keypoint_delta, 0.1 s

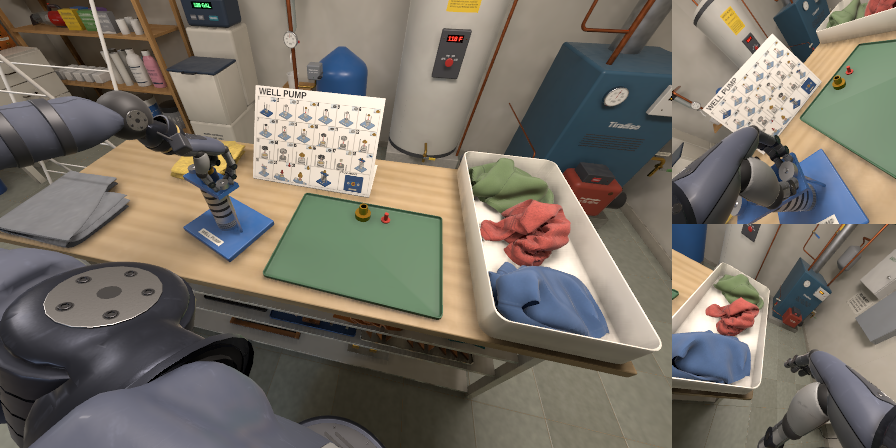R 536 312 107, 0 100 0, 59 0 81, 96, tips 15 -12 123, 21 106 124, 4 106 125, -13 107 122, -28 104 102. L -268 388 495, 0 100 0, -56 0 -83, 20, tips 17 -29 124, 24 -64 125, 6 -64 125, -10 -40 60, -21 -40 55. Base. Head 36 47. Camera 586, 0 73 68, 100 0 0

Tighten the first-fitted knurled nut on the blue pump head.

R501500500 L500500500507499515495499486t500473490i498512496m500511496r500499498l500499499 B500500500 E500500
